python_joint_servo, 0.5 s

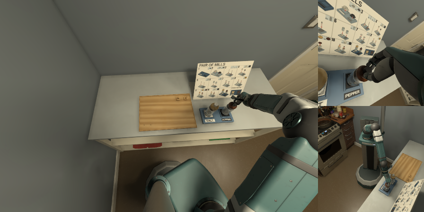R joints -30 48 92 3 6, 614 339 182, -2 6 -100, 90 43 0, 19, tips 15 29 124, 24 64 125, 6 63 126. Torso joints 772. Base. Head 62 62. Camera -30 230 885, 22 42 -88, 88 -47 0
arm.servo_j([-0.521, 0.832, 1.611, 0.045, 0.102])
arm.gripper.move(0.019)
arm.move_thumb(0.015, 0.029, 0.124)
arm.move_index(0.024, 0.064, 0.125)
arm.move_middle(0.006, 0.063, 0.126)
torso.move(0.772)
base.move(0.000, 0.000, 0.000)
head.move(1.083, 1.081)

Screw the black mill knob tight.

arm.servo_j([-0.497, 0.817, 1.731, -0.154, 0.613])
arm.gripper.move(0.004)
arm.move_thumb(0.015, 0.034, 0.123)
arm.move_index(0.024, 0.062, 0.125)
arm.move_middle(0.006, 0.060, 0.124)
